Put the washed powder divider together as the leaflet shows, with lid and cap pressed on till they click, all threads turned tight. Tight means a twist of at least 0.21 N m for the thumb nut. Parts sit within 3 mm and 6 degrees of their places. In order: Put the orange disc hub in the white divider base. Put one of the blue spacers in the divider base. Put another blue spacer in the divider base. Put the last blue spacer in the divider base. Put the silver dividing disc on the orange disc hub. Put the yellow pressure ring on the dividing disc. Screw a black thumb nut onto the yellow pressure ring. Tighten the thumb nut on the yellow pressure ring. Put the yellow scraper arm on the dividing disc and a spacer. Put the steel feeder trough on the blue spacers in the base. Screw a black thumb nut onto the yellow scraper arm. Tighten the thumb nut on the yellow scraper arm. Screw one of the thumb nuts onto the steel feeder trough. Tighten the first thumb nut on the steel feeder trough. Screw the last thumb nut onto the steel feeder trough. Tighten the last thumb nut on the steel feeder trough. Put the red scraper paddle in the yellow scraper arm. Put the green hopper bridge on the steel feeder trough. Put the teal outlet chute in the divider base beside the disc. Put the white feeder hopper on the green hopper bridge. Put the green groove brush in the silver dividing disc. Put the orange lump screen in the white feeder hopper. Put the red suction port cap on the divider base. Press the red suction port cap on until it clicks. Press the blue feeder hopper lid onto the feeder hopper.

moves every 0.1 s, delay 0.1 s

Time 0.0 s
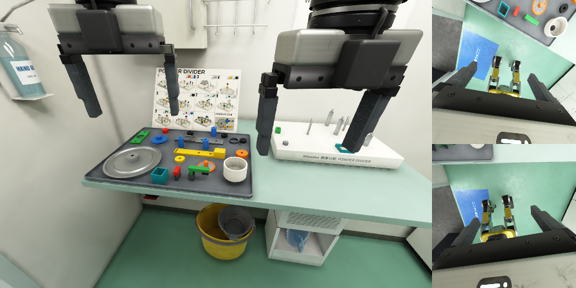C531 R530531299500600500600500506110e597489274 L469524314500600500600500506110e415482268 E496531

hold
R500497500 L500497500
R500491500e500491500 L500491500e500491500
R500483500e500482500 L500483500e500482500
R500477500e500478500 L500477500e500478500
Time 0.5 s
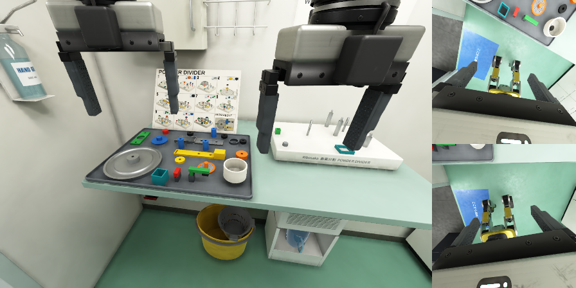C531 R530530299500600500600500506110e597489274 L469524314500600500600500506110e415482268 E496531

R500474500e499478500 L500474500e501478500
R500476500e499478500 L500476500e501479500
R500479500e500479500 L500479500e500479500
R500481500e500480500 L500481500e499479500
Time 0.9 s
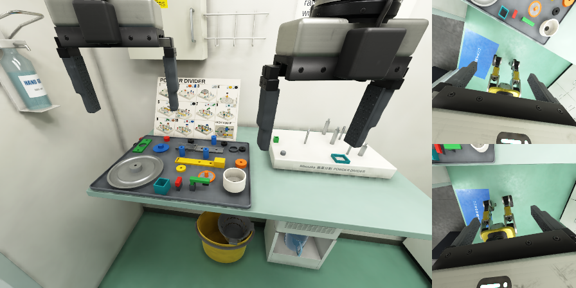C531 R530529299500600500600500506110e597490274 L469522314500600500600500506110e415483268 E496531

R500486500e501481501 L500486500e498480500
R500494500e501489500 L500494500
hold
hold
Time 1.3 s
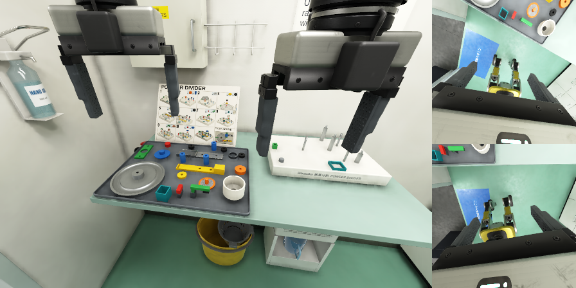C531 R530531299500600500600500506110e597489274 L469525314500600500600500506110e415482269 E496530

hold
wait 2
L499500500
L498502500499501499500
L495504499499502497500
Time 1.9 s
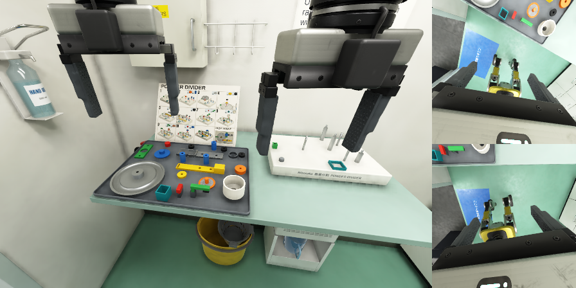C531 R530531299500600500600500506110e597489274 L469524314500600500600500506110e414482269 E496531

L492506499498503496500e485512504
L489508499497504495500e481517506
L487511500497505493500e478520504
L484512499498505492500e474523502
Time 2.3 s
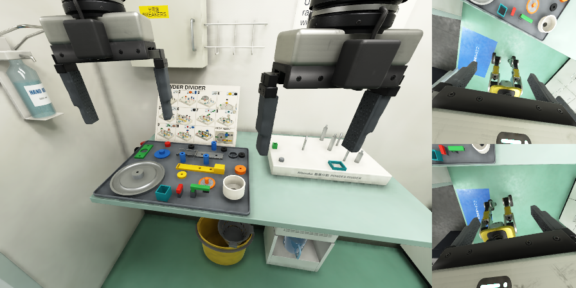C531 R530531298500600500600500506110e597489274 L465528314507600496600493501110e406489270 E496531

L481514497498505492500e471528500
L477516497498505491500e470531498
L474518497498504490500e469534494
L471520495499504490500e468537489
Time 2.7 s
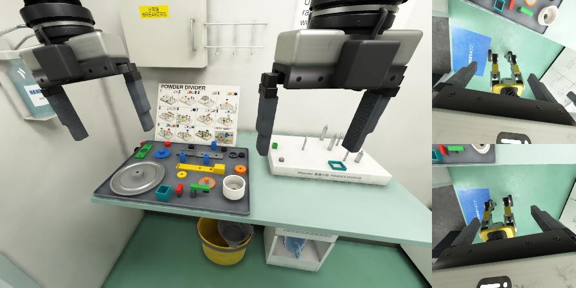C531 R530531299500600500600500506110e597489274 L456534313520598492598479494110e393503269 E496531

L468521493501503491500e468539483
L466522491501501492500e470539478
L463524489502500493500e472538472
L461525486503499494500e475535466
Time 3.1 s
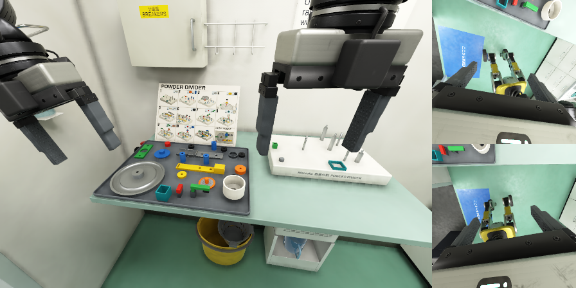C531 R530531299500600500600500506110e597489274 L444542310532595492594468491110e382515263 E496531

L460525482503497496500e478532460
L459524479503496498500e483528458
L459523477503496501500e487521454
L459521474503495504500e490515452
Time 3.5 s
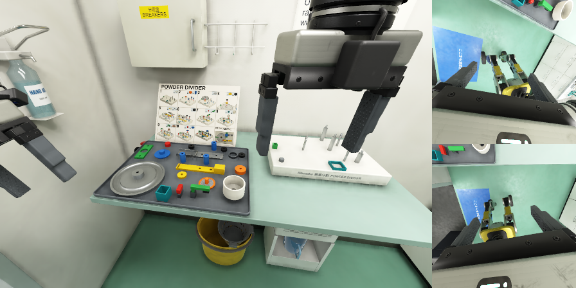C531 R530531299500600500600500506110e597489274 L424555301538592499592462493110e371532240 E496531

L461518471502495505500
L463516469501495507500
Re501500500 L465513468500495509500e503499455
L468509468500496510500e506493457
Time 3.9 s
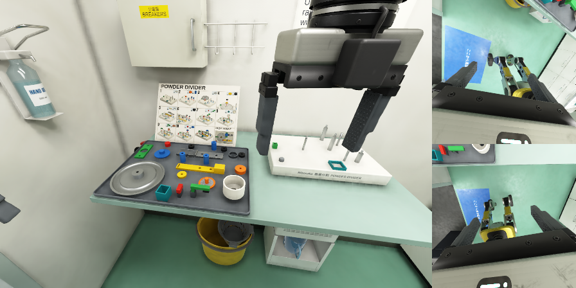C531 R530531299500600500600500506110e597489274 L409562290531595504595469498110e370535224 E496531

L472506469499497511500e508489461
L475504471498497511500e509488467
L478502473497498510500e509489472
L482499476497498509500e509489476
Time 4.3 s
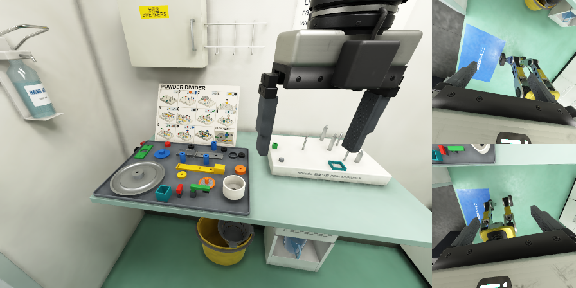C531 R530531299500600500600500506110e597489274 L394565275514599504599486504110e374530203 E496531

L486498479498499508500e510487480
L489498483498499507500e508490486
L492498488498499505500e506492489
L495499493498500503500
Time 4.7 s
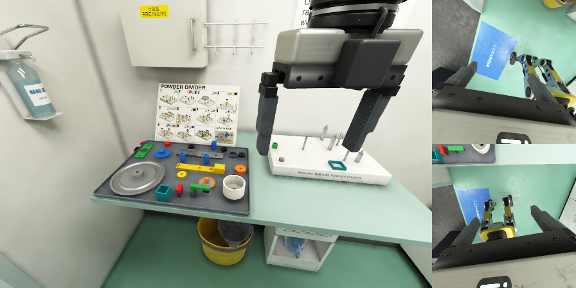C531 R530531299500600500600500506110e597489274 L389564267502600501600498506110e378525196 E496531

L498500497499500502500
hold
hold
L500500500
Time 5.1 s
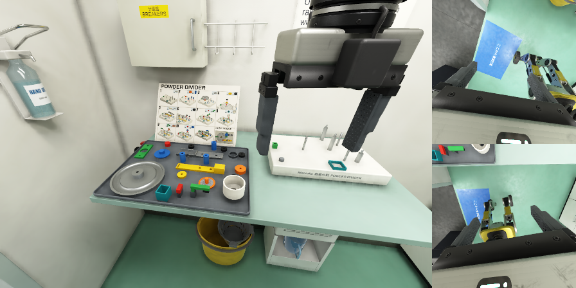C531 R530531299500600500600500506110e597489274 L388564265500600500600500506110e378525195 E496531

R501501500500501500500
R502503502500505500500
R505507503500509501500e505508504
R508510505499514501500e509514507
R510513506499519501500e510516507
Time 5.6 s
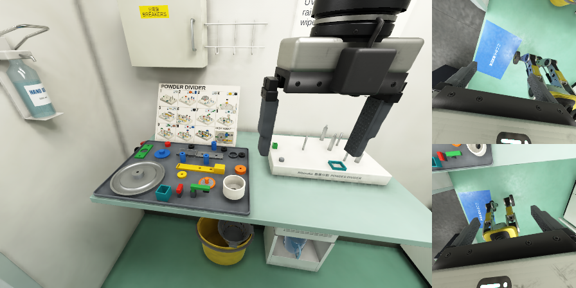C531 R533534300499600500600501493110e599492275 L388564265500600500600500506110e378525195 E496531

R512517507499523501500e512519506
R514520507499526501500e514522505
R516522507499530500500e515525504
R517523507499533500500e515527503
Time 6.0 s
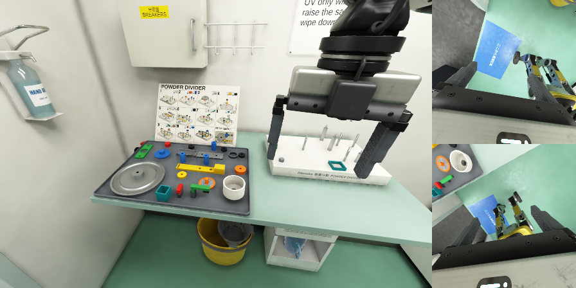C531 R538542303498600499589502455110e605502278 L388564265500600500600500506110e378525195 E496531

R518524507499535500500e516528501
R519525505499536500500e516527498
R520526504499537500500e516527495
R519526503499537499500e515526494
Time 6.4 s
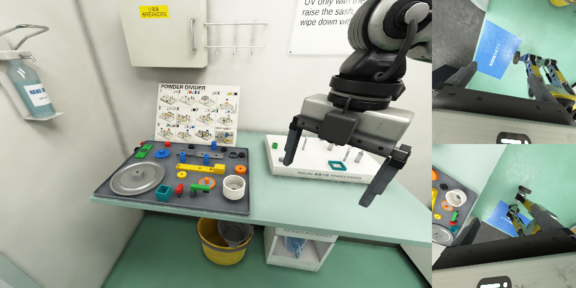C531 R547553305497600499553501415110e613514277 L388564265500600500600500506110e378525195 E496531

R519524501500535499500e513524492
R518522500500533499500e513522490
R517519499500530498500e511517490
R515516499500526498500e509515491
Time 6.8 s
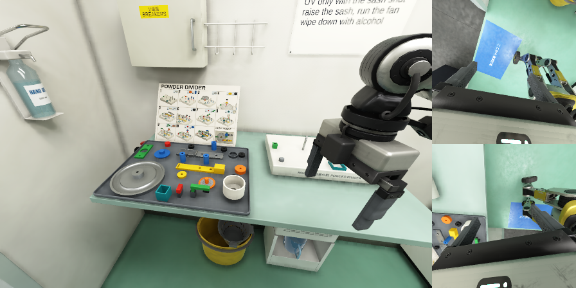C531 R555563305498600500505500400110e618523273 L388564265500600500600500506110e378525195 E496531

R512513498500521499500
R510510498500516499500
R507507499500511499500
R503504500500506499500
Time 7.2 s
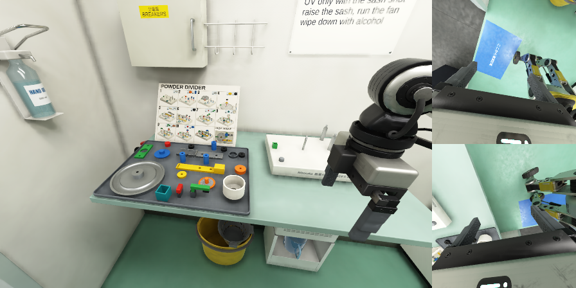C531 R559567305500600500479500402110e621527269 L388564265500600500600500506110e378525195 E496531

hold
hold
hold
B502500499
B510500494
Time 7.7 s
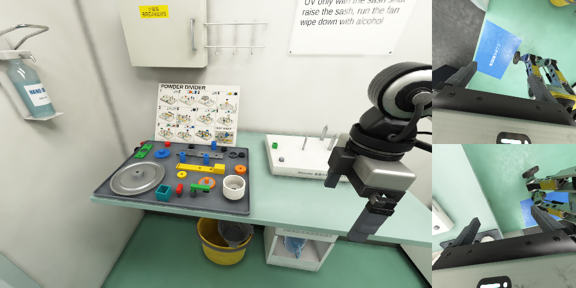C531 R559568305500600500478500403110e621527270 L388564265500600500600500506110e378525196 E496531

B522500486
B535499477
R501501502 B546499470
L500500502 B554498465
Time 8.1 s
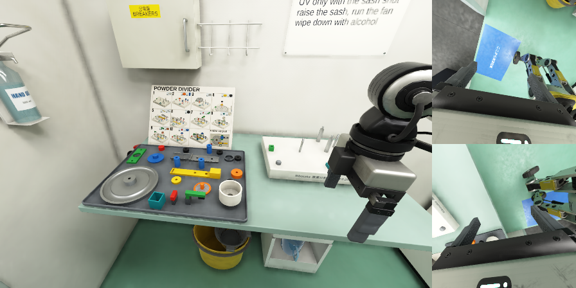C530 R559568305500600500478500403110e621527270 L388564265500600500600500506110e378525196 E496530

B559498461
B562498459
B562498459
B559497461
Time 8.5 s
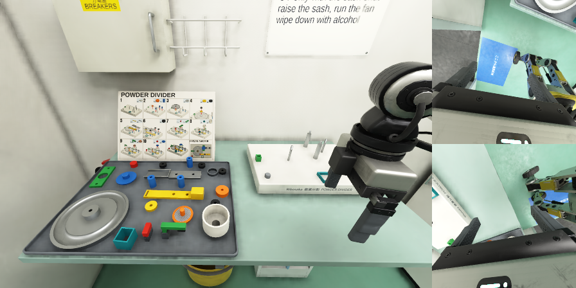C531 R560568305500600500478500403110e621527271 L388564265500600500600500506110e378525201 E496531

B552498465
B544499471
B534499478
B522499485
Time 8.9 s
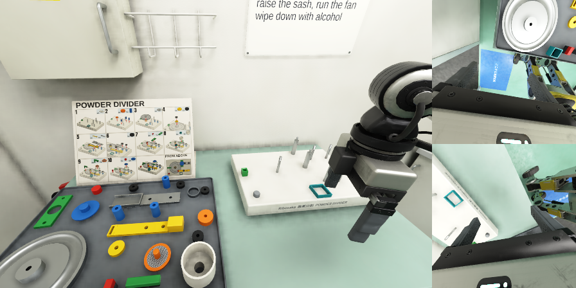C531 R560568305500600500478500403110e621527270 L388564265500600500600500506110e378525198 E496531

R500499499 B509500494
R499499498 B501500505
B498500517
L500500499 B499500528
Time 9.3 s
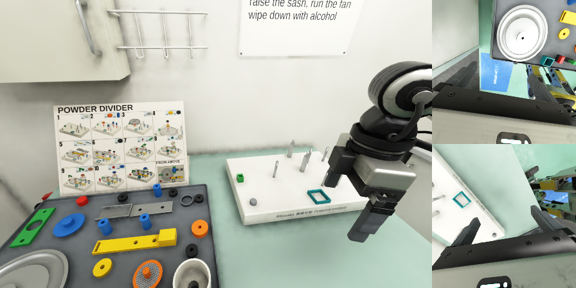C531 R559568305500600500478500403110e620527270 L388564265500600500600500506110e378525196 E496531

B500500539
L499500499 B501500550
R499500500 B501500559
B501500566
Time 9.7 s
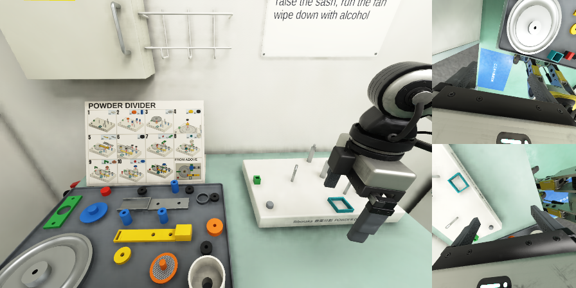C531 R559568305500600500478500403110e619527273 L387564265500600500600500506110e379525192 E496531

B500500571
B500500575
R500500500 L500500499 B500500576
B500500576
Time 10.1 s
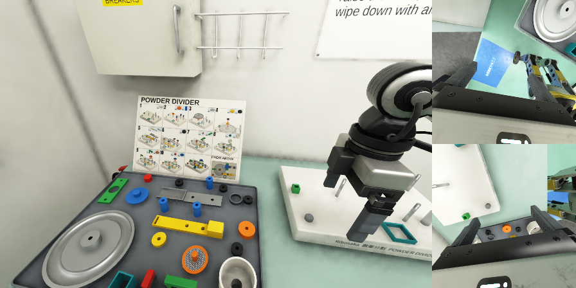C531 R559568305500600500478500403110e619527273 L387564265500600500600500506110e379525191 E496531

B500500573
B500500569
B500500562
B500500554
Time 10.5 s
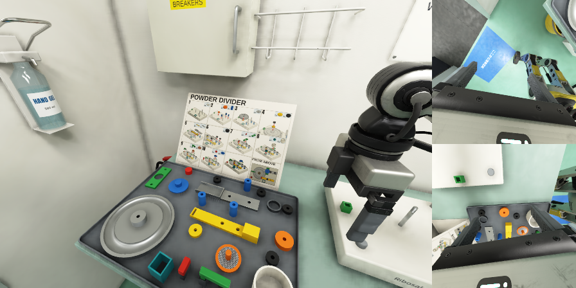C531 R559568305500600500478500403110e619527273 L388564265500600500600500506110e379525192 E496531

B500500544
L500500501 B500500534
R501500500 B500500522
L501500501 B500500510
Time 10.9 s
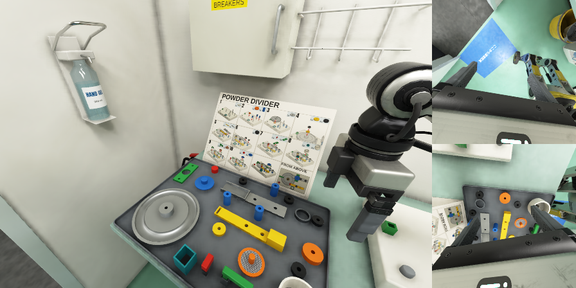C531 R559568305500600500478500403110e620527270 L387564265500600500600500506110e379525194 E496531

R501500499 L501500501
hold
hold
hold
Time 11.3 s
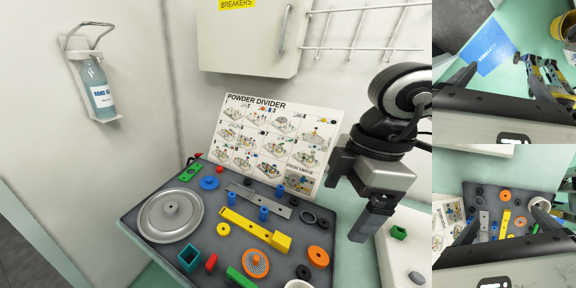C531 R559568305500600500478500403110e621527269 L388564265500600500600500506110e378525195 E496531

E495501
E475507
E443515
E410524
E387530
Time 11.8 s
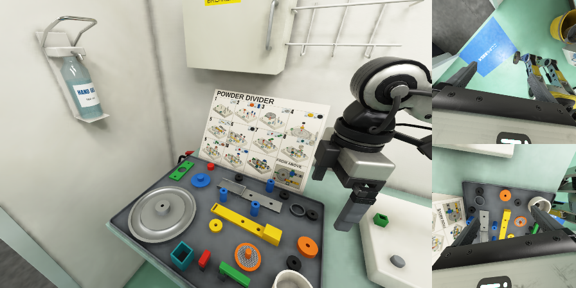C533 R548567312500600500492500400110e614526286 L384563249500600500598500520110e384524179 E488533

E379532
E389529
E415522
hold
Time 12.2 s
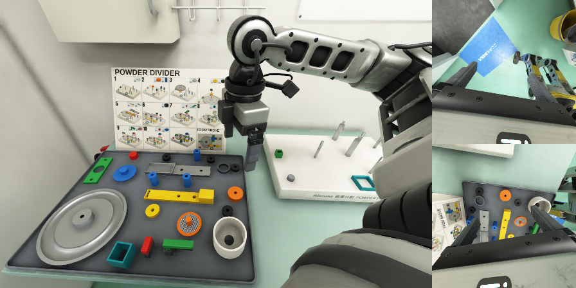C540 R502564326500600500540500408110e572523334 L388560192500600500576500565110e422521131 E460540

hold
hold
hold
hold
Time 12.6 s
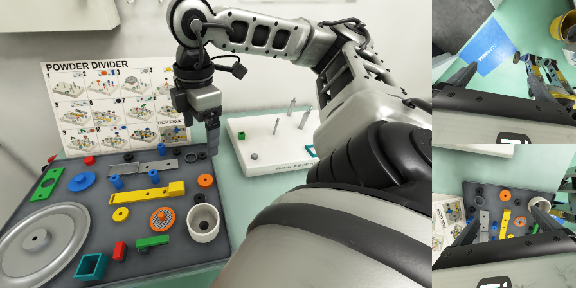C542 R491564326500600500551500414110e560523342 L393560180500600500568500573110e434520122 E453542

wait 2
R500493500500500500460
R500486500500500500460
R500484500500500500460
R500488500500500500485
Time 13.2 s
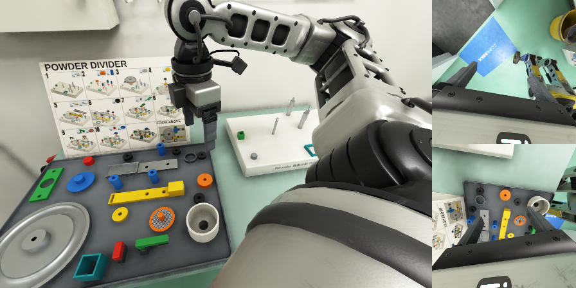C542 R491560326500600500551500414069e559521343 L393560179500600500568500573110e434520122 E453542

R501495500
R501502500500501500500
R501513499500503500500
R501524499500505500500
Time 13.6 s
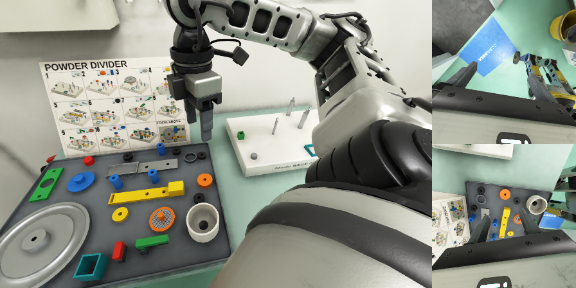C542 R491559326500600500550500413062e559522342 L393560179500600500568500573110e434520122 E453542

R503536499500506500500
R503544499500507500500
R503548499500507500500
R503548499500506500500
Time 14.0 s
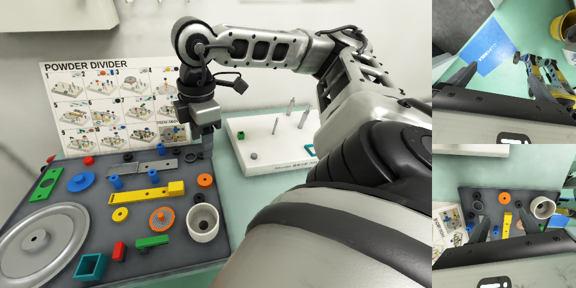C542 R492575325500600500541500409062e562528342 L393560179500600500568500573110e434520122 E453542

R502543499500504501500
R501536499e501508499
R501527499e499504500
R500519500500500500500
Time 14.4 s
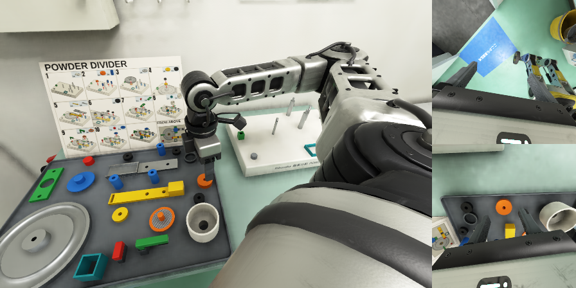C542 R493592325500600500537500407062e563532342 L393560179500600500568500573110e434520122 E453542

R500513500
R500508500
hold
R500501500
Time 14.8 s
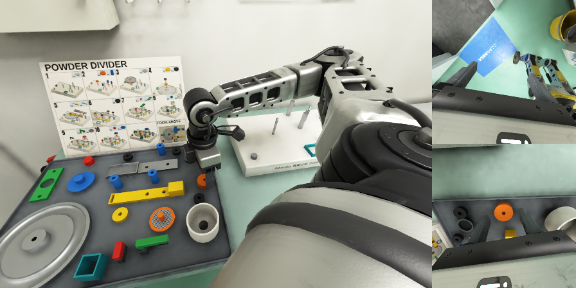C542 R493598325500600500537500407062e562533342 L393560179500600500568500573110e434520122 E453542

hold
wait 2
R499503500
R498507500
R498511500
